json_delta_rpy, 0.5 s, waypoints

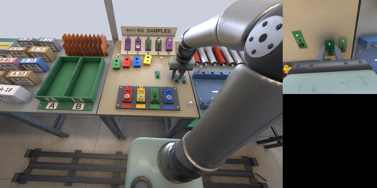R 439 -19 24, 0 0 -100, 1 -100 0, 29. Camera 3 153 513, 54 3 -84, 5 -100 0

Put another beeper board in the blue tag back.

{"arm": {"position": {"x": -83.6, "y": 36.1, "z": 41.9}, "rotation": {"roll": 0.0, "pitch": 0.1, "yaw": 0.2}, "grip": 0.23}}
